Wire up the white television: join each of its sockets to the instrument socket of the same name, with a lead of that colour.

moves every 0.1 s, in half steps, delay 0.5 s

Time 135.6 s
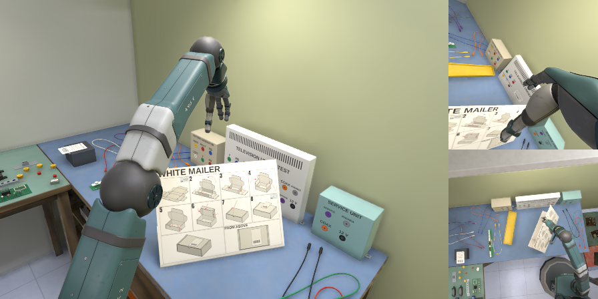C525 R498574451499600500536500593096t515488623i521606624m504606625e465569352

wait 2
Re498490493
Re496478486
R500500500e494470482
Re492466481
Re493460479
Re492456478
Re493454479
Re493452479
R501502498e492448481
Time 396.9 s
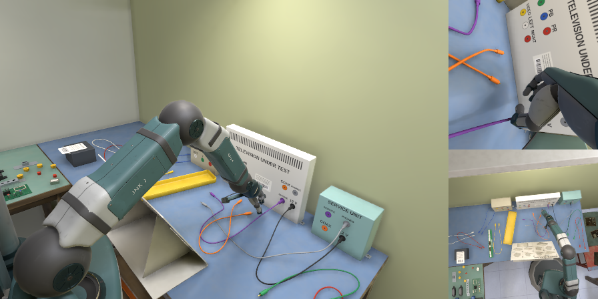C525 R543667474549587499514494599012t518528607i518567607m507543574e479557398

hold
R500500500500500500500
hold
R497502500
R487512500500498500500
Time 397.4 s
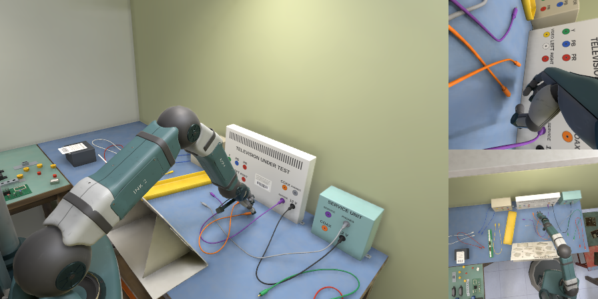C525 R538672480563578504493500600012t518528607i518567607m507543574e477561403

R478524498
R480530500500498500500
R487528500500498500500
R493524499
R497518500
R500510500
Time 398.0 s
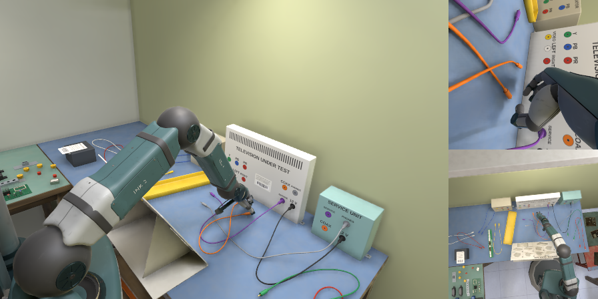C525 R536674480563578505492500600012t518528607i518567607m507543574e477562404

hold
hold
R501502496t500505500i500495500
R502504491
R502502491
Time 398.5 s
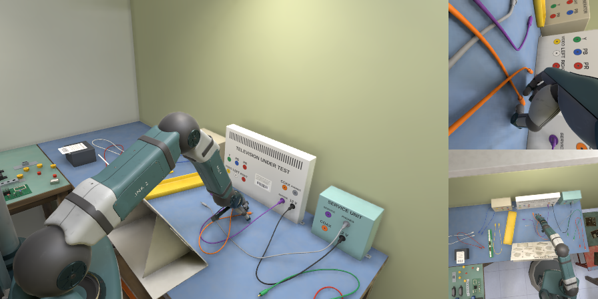C525 R534680480562578506491500600012t517528607i518567607m507543574e477565405

R501502493500500500500i501495500
hold
Rt500501500i500495500
R501504498t500502500i500495500
Rt500503500
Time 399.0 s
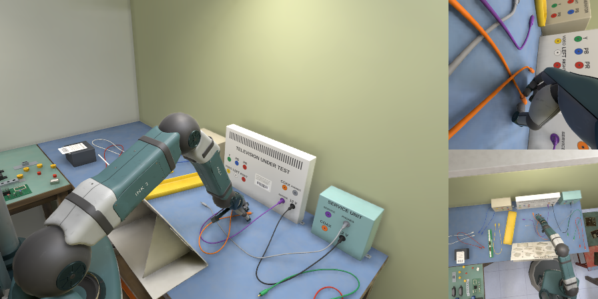C525 R534680478563578506491500600006t517533606i518563607m507543574e477565405

R501500498t501498500i500500501
R501490498t501502498i501497498m500500499
R501472498t501507496i501493496m500500497
R504450498497498498500t501510495i502491495
R505438497492494497500t501509496i502492496m500500497
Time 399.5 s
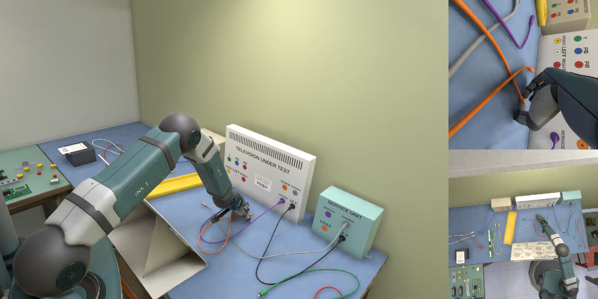C525 R534680478563578506492500600001t517535606i518557608m507543574e478565405

R512440494485490493500t499499503i499499503m499500503
R519448492477484490500t499500503i499500503
R523458490473482489500t500502502
R524464489473480489500t500504500
R524468489473478489500t500503498i500497498m500501499
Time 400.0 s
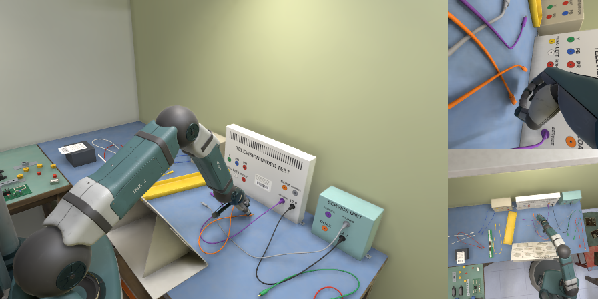C525 R535671477564577505490503599000t518540603i520551604m507543571e476558402

R526470487473478492500t500501499i500497499m500500497
R526470487473478492500
R524470489473476492500m500500497
R524470489475476493500m500500497
R526468487477476494500
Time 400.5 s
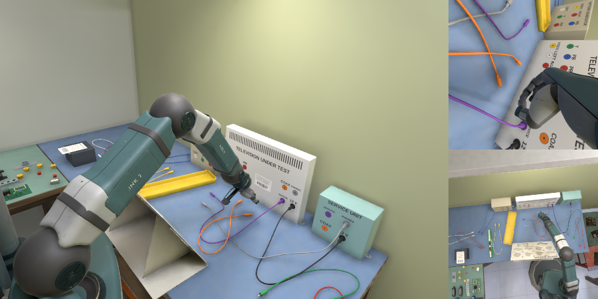C525 R541659475571570499474528592000t517541606i519552608m506543574e475552398

R526468487477476494500m500500498
R526470487475474496500
R526476493477476497500
R530484498481480498500
R535500510488486499500
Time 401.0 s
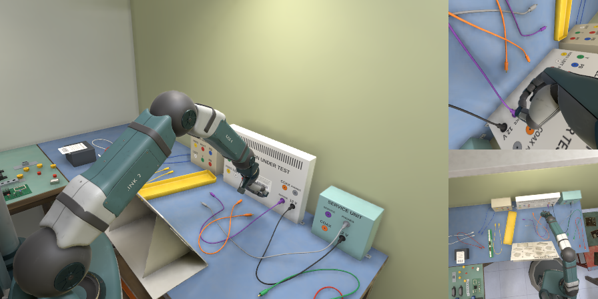C525 R547651472576565499458551575000t517540606i519551608m506543569e476550396

R537516524494494498500
R533520529
R527514524500500500500
R514506511
R505502504
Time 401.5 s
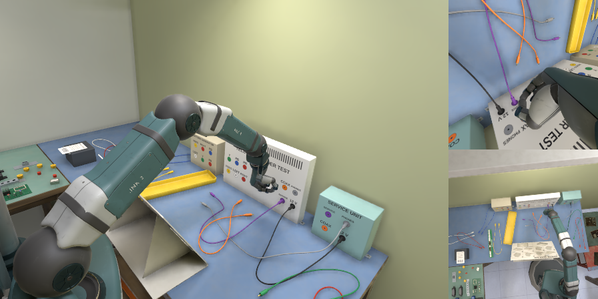C525 R555645471578563503446564554000t517540606i519551608m506543568e479554396

hold
hold
R483498486t500501499i500499499
R467498474503504500500t500498500i500503500m500500501
R463502476510510500500t500492500i499511500m500499503
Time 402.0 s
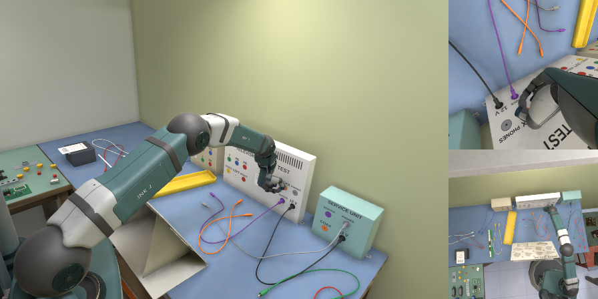C525 R561649476578563503446565553000t517540606i519551608m506543568e483563400

R469512488514518501500t500489500i498515500m500500505
R476522499518522504500t500490501m500500505
R478526505522524505500m500500502
R480526509522524505500t500498500m500501501
R480526509523524506500
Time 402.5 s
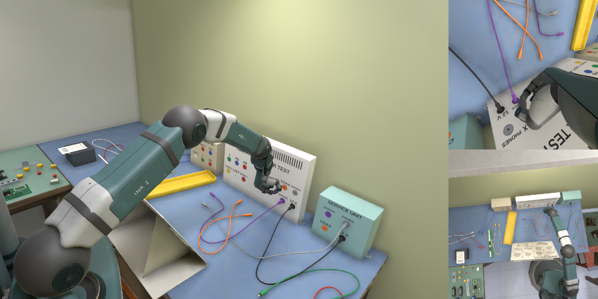C525 R555649472578562503448563558000t517537606i519555608m506543569e480556397

R478526508523524506500
R479524507523524506500
R479526507524522509500
R480526509524522509500
R480526509525522510500
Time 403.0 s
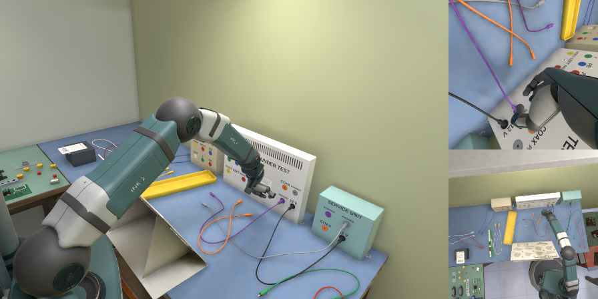C525 R549656473576565498461547579013t517528607i517567608m506544574e478554398

R479526507527520508500
R479528507527520508500
R478530508525518510500
R481532508523516510500
R485530506519514508500
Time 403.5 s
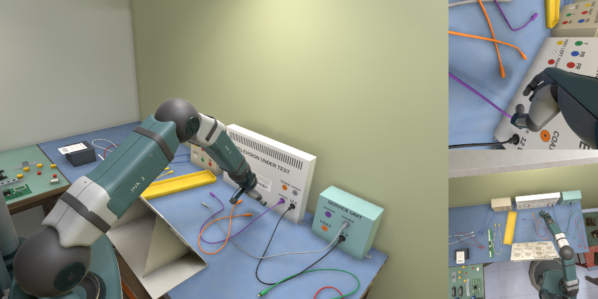C525 R544663475570572498477525594013t517528606i517567608m506544574e477555399

R490520503511508506500
hold
hold
hold
R490512500501498498500
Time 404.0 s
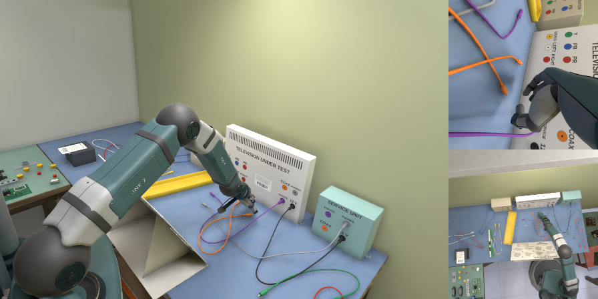C525 R538671477563577504493502600013t517528606i517567608m506544574e477560402

R480524500
R480530500500498500500
R484528500500498500500
R492522501
R497518500
R500510500
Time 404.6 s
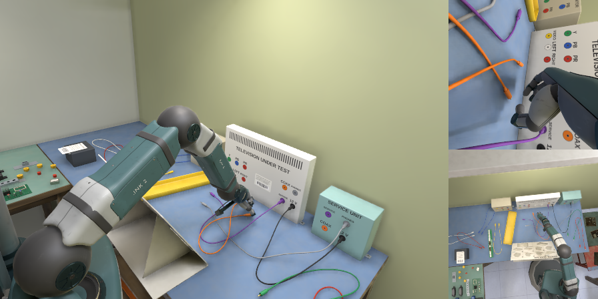C525 R536674477563578505493500600013t517528606i517567608m506544574e477561403

hold
hold
R500502500t501505500i501495500
hold
Ri501495500
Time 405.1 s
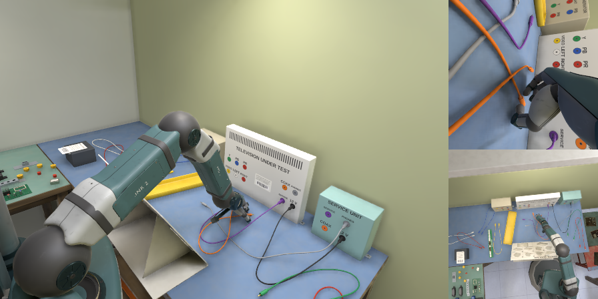C525 R534680478563578506492500600013t517528606i517567608m506544574e478565405

Ri500495500
Ri500495500
Rt500497500i501495500
R501504498t500496500i501495500
Ri501495500
Ri500495500
